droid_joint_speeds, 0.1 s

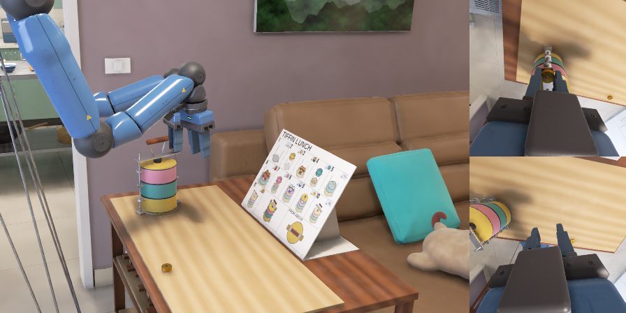R joints -15 16 106 0 -113 -4, 521 -100 1077, 14 4 -99, 33 -94 1, 35. L joints -7 17 93 0 -109 12, 530 162 1013, 0 0 -100, 10 -100 0, 27. Torso joints 838. Base. Camera 3 -1484 1539, 39 87 -31, 91 -40 3

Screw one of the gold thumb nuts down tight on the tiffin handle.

[0.00, 0.00, 0.00, 0.00, 0.00, 0.00, 0.62, 0.01, -0.02, 0.02, 0.01, 0.00, -1.77, 0.80, 0.000, 0.000, 0.000, 0.00]
